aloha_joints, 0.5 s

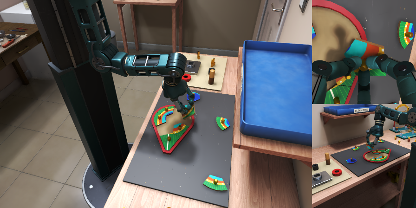R joints -28 -2 101 23 -112 27, 328 195 96, 28 26 -92, 96 0 29, 9, tips 0 -13 152, 10 6 152, -12 7 152. Torso joints 836. Base. Camera 763 -339 723, -57 49 -66, 69 72 -6
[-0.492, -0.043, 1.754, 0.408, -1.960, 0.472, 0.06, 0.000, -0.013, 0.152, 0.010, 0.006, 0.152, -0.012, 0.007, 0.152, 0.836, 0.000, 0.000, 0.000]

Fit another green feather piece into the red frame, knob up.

[-0.263, -0.076, 1.750, 0.687, -1.952, 0.931, 0.00, 0.000, -0.002, 0.146, -0.004, -0.002, 0.143, 0.003, -0.002, 0.143, 0.836, 0.000, 0.000, 0.000]
